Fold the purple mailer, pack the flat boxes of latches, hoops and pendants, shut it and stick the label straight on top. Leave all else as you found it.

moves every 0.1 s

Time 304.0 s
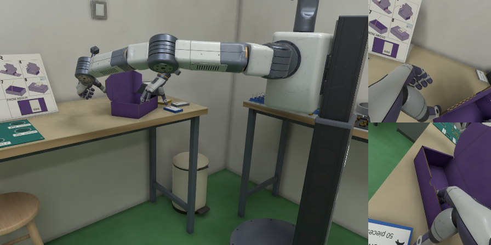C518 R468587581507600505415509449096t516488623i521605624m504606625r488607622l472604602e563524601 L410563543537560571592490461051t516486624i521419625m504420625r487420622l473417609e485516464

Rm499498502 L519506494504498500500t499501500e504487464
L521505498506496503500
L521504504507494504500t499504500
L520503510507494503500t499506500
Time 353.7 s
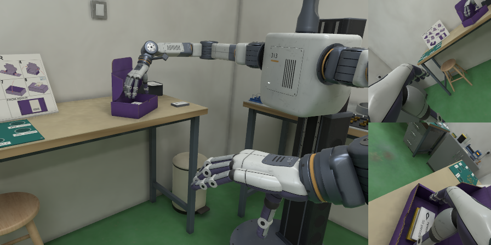C518 R451568565500600500452500412096t515487623i521601626m504607626r487607622l472605602e534520620 L523565343464589527573545448096t515512623i521396625m504393626r487393622l473399604e621518360

R508483497500517500500
R508487498500517500500
R508487498500518500500
R508487497500518500500
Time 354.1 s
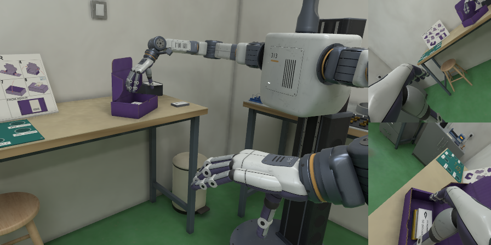C518 R454563564500600500433500426096t515487623i521601626m504607626r487607622l472605602e540520623 L523565343464589527573545448096t515512623i521396625m504393626r487393622l473399604e621518360

R508488497500516500500
R505492499500510500500
hold
hold
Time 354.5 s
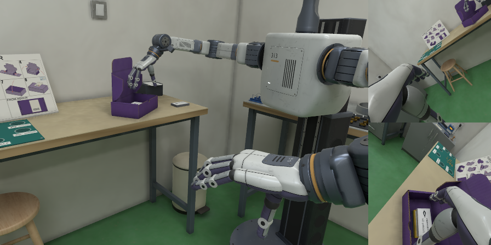C518 R456559563499600500422500437096t515487623i521601626m504607626r487607622l472605602e542519625 L523565343464589527573545448096t515512623i521396625m504393626r487393622l473399604e621518360

hold
R500501499
R500501498 B500500499
R499500496 B500500497
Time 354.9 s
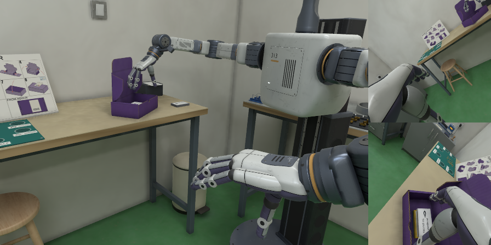C518 R456559563500600500422500437096t515487623i521601626m504607626r487607622l472605602e542520625 L523565344464589527573545448096t515512623i521396625m504393626r487393622l473399604e621518360

R498500495500499500500 B500500496
R497500495 B500500495
R497500493500498500500 B500500494
R497500491 B500500493
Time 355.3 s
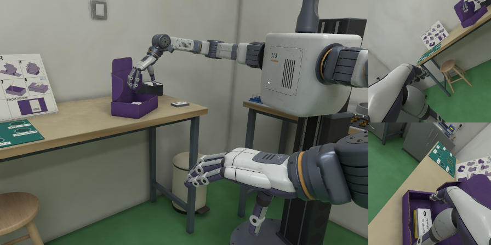C518 R456559563500600500423500437096t515487623i521601626m504607626r487607622l472605602e542519625 L520565345464589527572545447096t515512623i521396625m504393626r487393622l473399604e619518360

R497500490500498500500 B500500492
R496500489500498500500 B500500490
R495500488500498500500 B500500489
R494500487500498500500 B500500488
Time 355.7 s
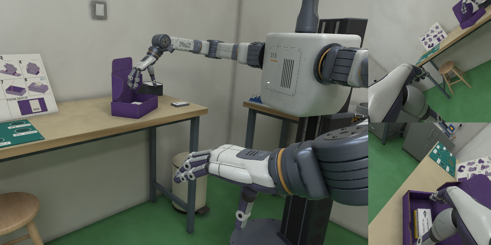C518 R456559563500600500422500437096t515487623i521601626m504607626r487607622l472605602e541519625 L516565348465589528570545445096t515512623i521396625m504393626r487393622l473399604e615518360

R494500486500497500500 B500500487
R494500484500497500500 B500500486
R494500483500497500500 B500500485
R493500482500497500500 B500500484
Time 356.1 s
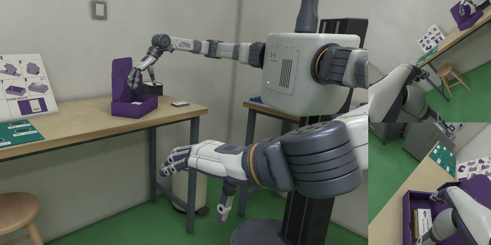C518 R456559563500600500423500437096t515487623i521601626m504607626r487607622l472605602e541519625 L509565353466589530568545442096t515512623i521396625m504393626r487393622l473399604e609518360

R493500481500497500500 B500500483
R492500479500496500500 B500500482
R492500479500496500500 B500500481
R492500478500496500500 B500500480
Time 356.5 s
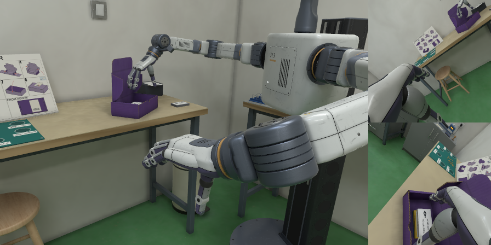C518 R456559563500600500423500437096t515487623i521601626m504607626r487607622l472605602e541519625 L500565359468589532564545438096t515512623i521396625m504393626r487393622l473399604e601518361

R492500477500496500500 B500500480
R491500476500496500500 B500500479
R491500476500496500500 B500500478
R491500474500495500500e483497487 B500500477
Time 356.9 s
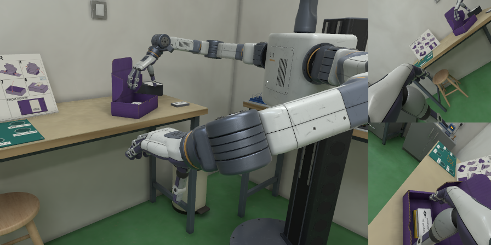C518 R456559563501600500422501437096t515487623i521601626m504607626r487607622l472605602e541520625 L491565367470589534560545434096t515512623i521396625m504393626r487393622l473399604e592518362

R491500474500495501500e482496487 B500500478
R490500474500496501500 B500500477
R490500474500496500500 B500500477
R490500473500495500500 B500500476
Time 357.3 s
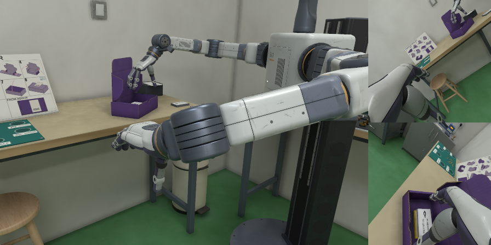C518 R456559563500600501422500437096t515487623i521601626m504607626r487607622l472605602e541519625 L482565376473589536555545430096t515512623i521396625m504393626r487393622l473399604e582518364

R490500472500495500500 B500500476
R490500473500495500500 B500500476
R490500472499495500500 B500500475
R490500472499495500500 B500500475
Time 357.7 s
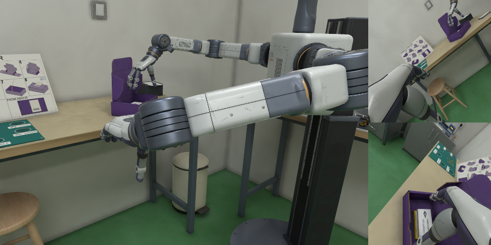C518 R456559563500600500422500437096t515487623i521601626m504607626r487607622l472605602e542519623 L473565387475589538550545426096t515512623i521396625m504393626r487393622l473399604e572518367

R490500472500495500500e481497483 B500500475
R490500472500495500500e481496483 B500500475
R490500472500495500500 B500500475
R490500473500495501500 B500500476
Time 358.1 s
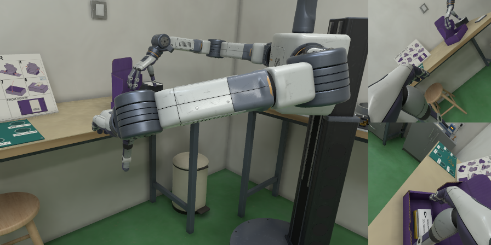C518 R456559563500600500423500437096t515487623i521601626m504607626r487607622l472605602e543518622 L464565399478589539544545422096t515512623i521396625m504393626r487393622l473399604e561518371

R490500474500495501500 B500500476
R490500473500495500500 B500500476
R490500473500496500500 B500500476
R491500474500496500500 B500500477
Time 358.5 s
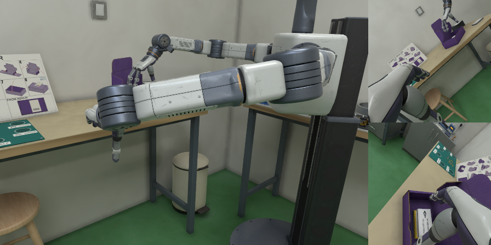C518 R456559563500600500422500437096t515487623i521601626m504607626r487607622l472605602e544519620 L457565410481589541538545419096t515512623i521396625m504393626r487393622l473399604e552518376

R491500474500495500500 B500500477
R491500475500495500500e486497484 B500500478
R491500475500496500500 B500500478
R491500476500496500500 B500500479
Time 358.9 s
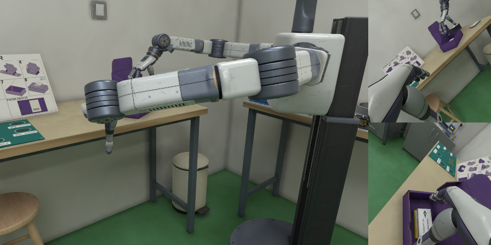C518 R456559563500600500422500437096t515487623i521601626m504607626r487607622l472605602e545518618 L451565421484589542533545417096t515512623i521396625m504393626r487393622l473399604e543518381

R492500477500496500500 B500500480
R492500478500496500500 B500500481
R492500480500496501500 B500500481
R492500480500496501500 B500500482
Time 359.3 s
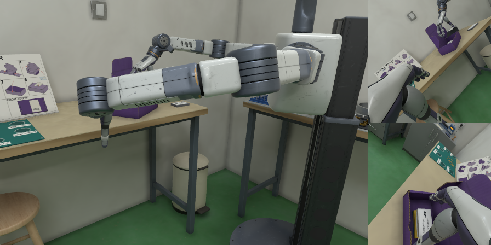C518 R456559563500600500423500437096t515487623i521601626m504607626r487607622l472605602e547519615 L446565431487589543528545415096t515512623i521396625m504393626r487393622l473399604e536518385

R493500481500497500500 B500500483
R494500481500497500500 B500500484
R494500483500497500500 B500500485
R494500485500497500500e492497489 B500500486
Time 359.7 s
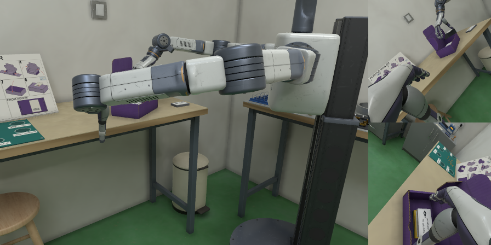C518 R456559563500600500423500437096t515487623i521601626m504607626r487607622l472605602e548519613 L443565439489589544524545414096t515512623i521396625m504393626r487393622l473399604e530518390

R495500486 B500500487
R495500487500498500500 B500500488
R495501488500498500500 B500500489
R495500489500498500500 B500500490
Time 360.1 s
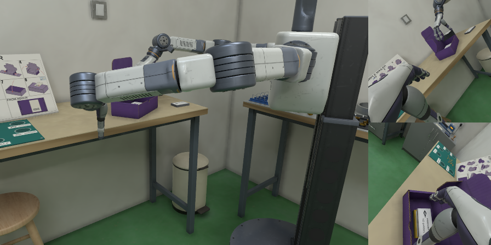C518 R456559563500600500422500437096t515487623i521601626m504607626r487607622l472605602e549518611 L441565446490589544521545413096t515512623i521396625m504393626r487393622l473399604e526517393

R496500491500498500500 B500500492
R498500491 B500500493
R498500493500499500500 B500500494
R498500495500499500500 B500500495
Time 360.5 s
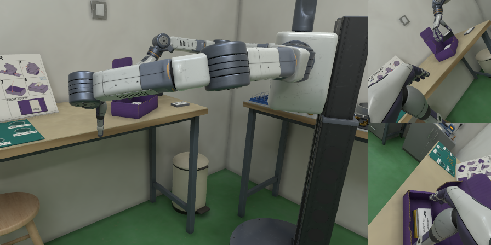C518 R456559563500600500422500437096t515487623i521601626m504607626r487607622l472605602e549519610 L440565449491589544519545413096t515512623i521396625m504393626r487393622l473399604e523517395

R498500497 B500500497
R499500497 B500500498
hold
hold
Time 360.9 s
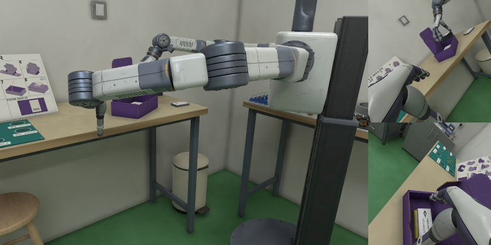C518 R456559563500600500422500437096t515487623i521601626m504607626r487607622l472605602e549519610 L440565450491589544518545413096t515512623i521396625m504393626r487393622l473399604e523517396

hold
R500490499500506500500 L500502522500502500500
R500479499500512501500 L500504545500505500500
R500475499500514502500 L501504555500506500500
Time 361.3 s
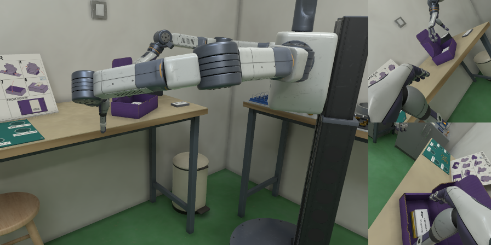C518 R456554562499600500416500446096t515487623i521601626m504607626r487607622l472605602e550516610 L439566462494589545514545412096t515512623i521396625m504393626r487393622l473399604e520517399

R499476500499514501500 L501504553500505500500
R499475499499514501500 L501504553500506500500
R500476498500514501500 L501505552500506500500
R500476498500513501500e502479498 L500504552500505501500
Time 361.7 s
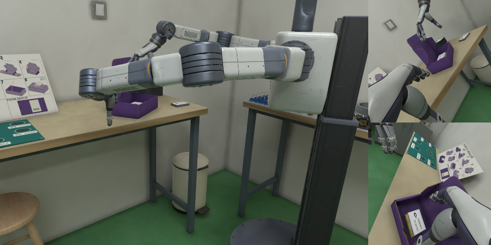C518 R456543562498600500406498466096t515487623i521601626m504607626r487607622l472605602e551509611 L439568486497589545507545411096t515512623i521396625m504393626r487393622l473399604e512518409

R500474499500514501500 L500504553501505501500
R500475499500514501500e501488497 L501504552501505500500e483501534
R499475498500514501500e500482493 L501505553500506500500
R499477498500513501500e500478491 L500504553500506501500
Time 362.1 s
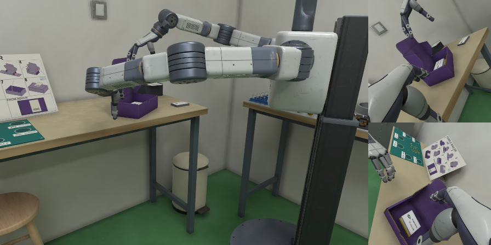C518 R456532561496600500401496486096t515487623i521601626m504607626r487607622l472605602e551500609 L439570509501589545499545411096t515512623i521396625m504393626r487393622l473399604e504519424

R499477499500513501500 L501505551500505500500
R496478499500514501500 L501507548500505500500
R492481500500514501500 L501512542500504501500
R483487500500513501500 L500518527500503501500
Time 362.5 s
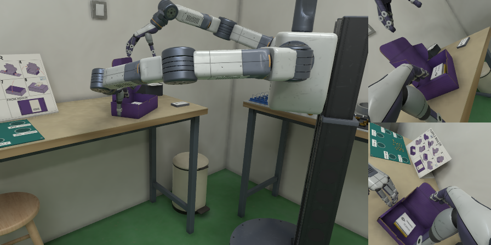C518 R454524561495600500400495504096t515487623i521601626m504607626r487607622l472605602e550493604 L439573527504589545493545411096t515512623i521396625m504393626r487393622l473399604e499523442

R475492501500513502500 L499523510500501500500
R467498502501514502500 L499521501
R464503503501513502500 L500516499
R472512502501509502500 L500514499
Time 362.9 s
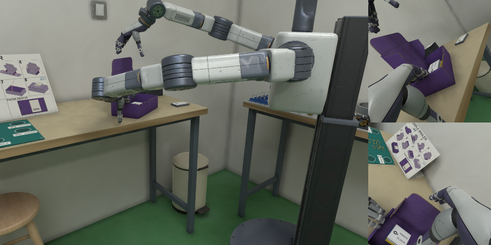C518 R440523562493600502404492526096t515487623i521601626m504607626r487607622l472605602e543494588 L439581529504589546492546412096t515512623i521393624m504390625r487393622l473399604e498528446

R482520503501506502500l500499500 L500518499m500503500
R490524503500503501500 L500521500m501506501
R494525502e499508503 L500524501i500505502
R496517502l500501500 L500523501i500508503m500511503
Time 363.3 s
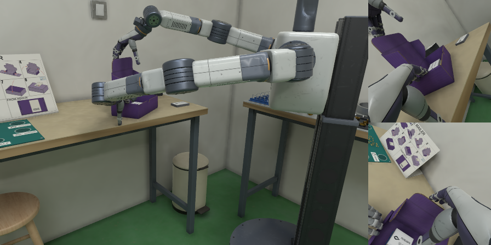C518 R437532562491600503405491529096t515487623i521601626m504607626r487607622l472604602e540498584 L439582529503587549492549413096t515512623i521388621m504386623r487393622l473399604e499531447

R497508501 Li500510504m500513503
Li500511504m500515503
Ri500505498 Li500512505m500516504
Ri501506498 Li499514505m500517504
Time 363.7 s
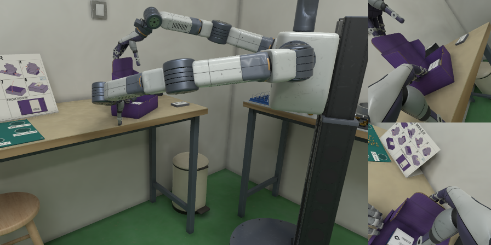C518 R437532562491600503405491529096t515488623i521602625m504607626r487607622l472605602e540498585 L439582529503587549492549413096t515513623i521388622m504386623r487393622l473399604e499531447

Lt501499500i499515505m500519504
R495504502i500503499 Li500516505m500520504
R493505502 Li500516505m500520504
R493505502 Li500516505m501521504
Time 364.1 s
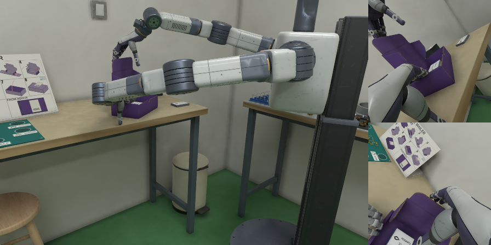C518 R436533562491600503405491529096t515487623i521606624m504607626r487607622l472605602e540499584 L439582530504586551492551414096t516512623i521391623m504389624r487393622l473398604e499532447

L500523499i500516505m501521504
Lt499500500m501521503
Li500517505m501522503
hold
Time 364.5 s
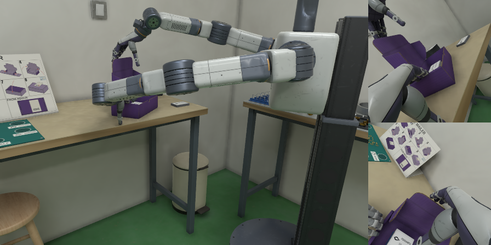C518 R436533562491600502405491529096t515487623i521606624m504607626r487607622l472605602e540499584 L439582530503586551492551415096t515512623i521392623m504390625r487393622l473398604e499532447

Li500517505m501522503
Lm501523503
Li500518505
Lm501524502
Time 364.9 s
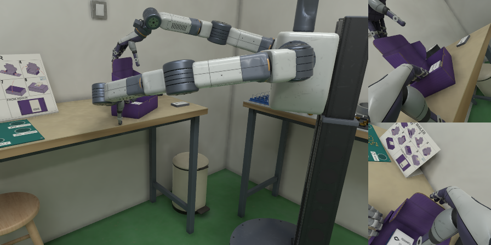C518 R436533562491600503405491529096t515487623i521606624m504607626r487607622l472605602e540499584 L439582530503586551492552415096t515512623i521393624m504391625r487393622l473398603e499532447

R497503501
R508504497500500499500 Li500518504
R522506493500500498500 Li500518504m500524502
R530508492499500497500
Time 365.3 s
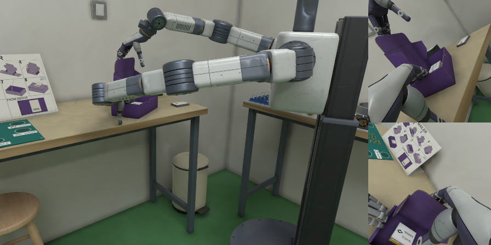C518 R442533561492600503405491529096t515487623i521606624m504607626r487607622l472605602e542497590 L439582530504586552492552415096t515512623i521393624m504392625r487393622l473398603e499532447

R530510491499500497500i500499500e513491525 Li500519504
R529513490499500496500 Lm501524502
R528516490499500495500
R524520491498500494500 Li500518505m501524503
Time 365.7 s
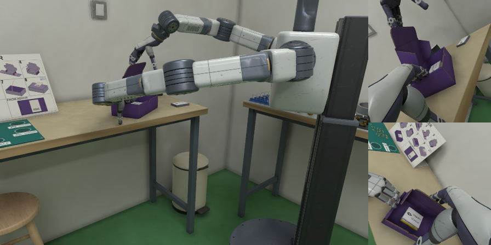C518 R458538556497600502405496530096t515487623i521603625m504607626r487607622l472605602e547495600 L439581530503586551492552415096t515512623i521394624m504393625r487393622l473398603e499532447

R521525492497500493500
R516531494497500492500i500503499
R510535496498500491500i501504499
R501538499497500490500e495515498 Lm500524502
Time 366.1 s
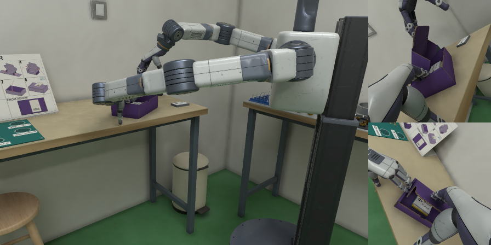C518 R466550554507600498405508530096t515487623i521606624m504607625r487607622l472605602e548499603 L439581530503586551492552415096t515512623i521395624m504394625r487393622l473397603e499532447

R494540501497500490500i501502499e493516494 Li499517504
R485538505497500491500m501499500
R477534507498500493500i499499500
R473530508500500499500 Li500516504
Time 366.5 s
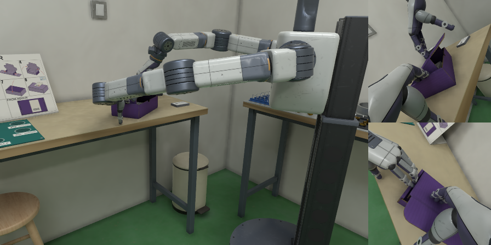C518 R462563555518598495406518529096t515487623i522607624m504606625r487607622l472605602e544507599 L440581530503586552492552415096t515512623i520396625m504394626r487393622l473397603e499532447

R473528508502500506500
R481521506503500509500 Li500515503
R491515503503500510500m500502500
R497513501503500511500 Lt500501500i501514503m501522501
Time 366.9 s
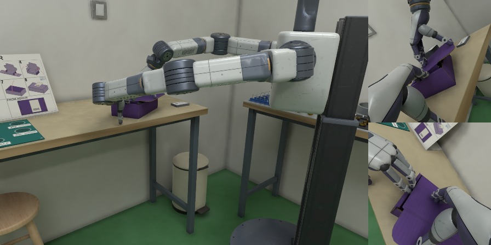C518 R455570557505600499405505530096t515486623i521606624m505604625r487607622l472605602e543512598 L440581530503586551492552415096t515512623i520397625m503394626r487393622l473397603e499532448

R498512501503500511500m499503500
R497511501503500511500t500503501m499502500e505499509 Li501513503
R497511501504500511500 Li501512503
R498511501504500511500m500499500
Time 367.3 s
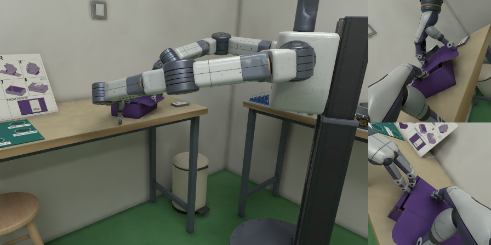C518 R455573557487599505405486530096t515485622i521606624m504607625r487607622l472605602e545512602 L439581530504586552492552415096t515513623i521397625m504394626r487393622l473397603e499532447

R498512500504500511500t500505502 Li501511502
R499512500504500511500 Li501510502m501521501
R500512500504499512500t500504501 Li501508502
R501510499503499512500
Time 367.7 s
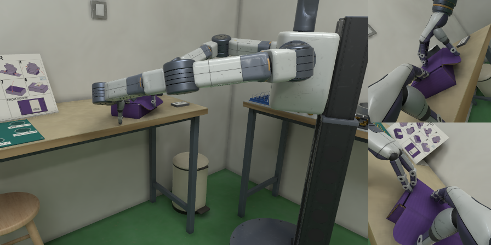C518 R456575557470595509409469528096t515489623i521606624m504606625r487607622l472605602e546514604 L439581530503586552492552415096t515513623i521396625m504395625r487393622l473397603e499532447

R503512499503500512500e502507504 Li500507501
R502513499504500512500e500509501 Lm500520501
R499512500504500512500t501500500 Li500506501
R498512501504500513500
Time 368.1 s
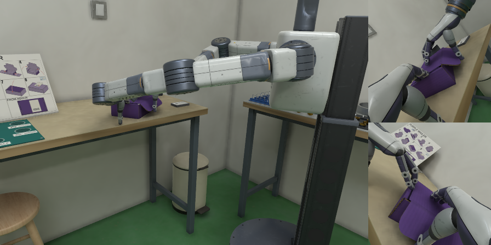C518 R457578556455588514416453526096t515487622i521606624m504606625r487607622l472605602e547518606 L439581530503586551492551415096t515513623i521395624m504394625r487393622l472397603e499532447

R498510501504500514500 Li500505501
R497507500503500510500
Rt501504501 Lm501521502
Li501505501
